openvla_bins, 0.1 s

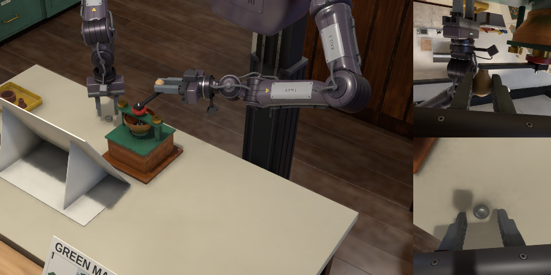R -312 -84 1922, -3 77 63, -98 9 -16, 42. L -133 -151 1747, -97 -6 22, -21 62 -76, 25. Base. Camera 1200, 3 -77 -63

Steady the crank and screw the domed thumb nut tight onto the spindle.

128 132 131 128 128 128 96 128 128 128 128 128 128 36 128 128 128
